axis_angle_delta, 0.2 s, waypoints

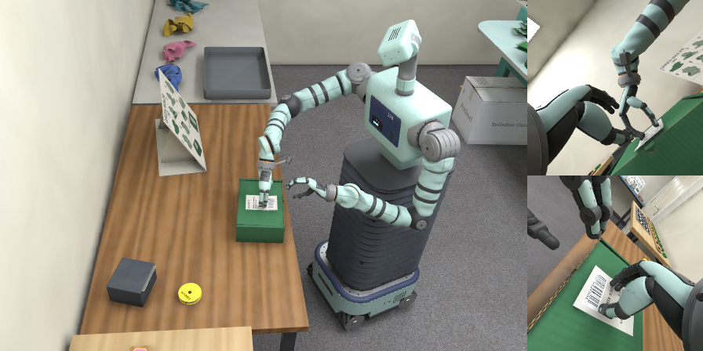R 601 26 91, 0 0 -100, 58 81 0, 35, tips 12 15 104, 17 63 106, 4 63 106. L 513 66 138, 81 -36 -47, -43 19 -88, 44, tips 13 -11 105, 18 -68 105, 3 -68 105. Base. Camera 1190 1162 1292, -35 -68 -65, -91 42 4

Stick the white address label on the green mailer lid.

right position: 0.0 -0.1 -0.5; rotation: 0.22 0.98 -0.02 0.2; gripper: 3.6; thumb: 0.0 0.1 0.0; index: 0.0 0.1 -0.1; middle: 0.0 0.0 0.0
left position: 0.1 0.1 -0.2; rotation: 0.64 0.77 0.07 0.1; gripper: 4.4; thumb: 0.0 0.0 0.0; index: 0.0 0.0 0.0; middle: 0.0 0.1 0.0
base: 0.0 0.0 0.0
